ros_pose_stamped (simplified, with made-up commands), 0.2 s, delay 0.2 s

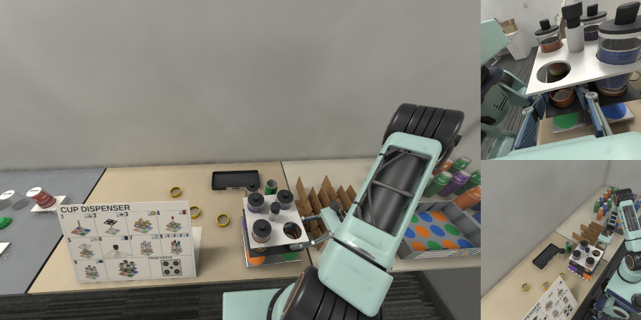R 279 -74 120, -7 90 -43, 100 8 1, 58. Base. Camera 2 130 773, 72 -4 -69, -6 -100 0
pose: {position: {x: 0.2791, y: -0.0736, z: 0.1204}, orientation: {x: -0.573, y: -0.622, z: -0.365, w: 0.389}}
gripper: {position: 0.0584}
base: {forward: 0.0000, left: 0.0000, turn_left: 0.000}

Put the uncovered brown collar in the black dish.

pose: {position: {x: 0.2797, y: -0.0887, z: 0.1279}, orientation: {x: -0.573, y: -0.622, z: -0.365, w: 0.389}}
gripper: {position: 0.0529}
